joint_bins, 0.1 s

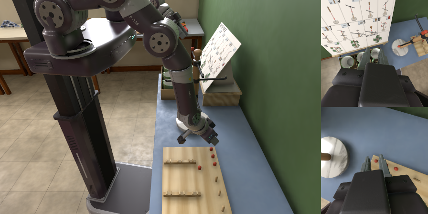R joints -6 72 54 43 -47 -27 14, 499 -64 76, 43 38 -82, 66 -75 0, 26. L joints 71 31 29 114 -92 -45 9, 310 433 351, 68 -18 -71, -25 -97 1, 26. Torso joints 928. Base. Camera 446 -699 686, -20 79 -58, 97 22 -4

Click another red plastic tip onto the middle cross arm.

128 128 128 128 128 128 128 72 128 128 128 128 128 128 128 71 128 128 128 128
